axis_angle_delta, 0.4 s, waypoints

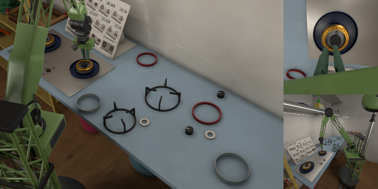R 632 -61 954, 0 0 -100, 5 100 0, 15. Base. Camera -693 -729 2077, 69 17 -70, 25 -97 0

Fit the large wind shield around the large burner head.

position: -0.1 -0.1 0.0
base: -1.1 -2.1 -2.6
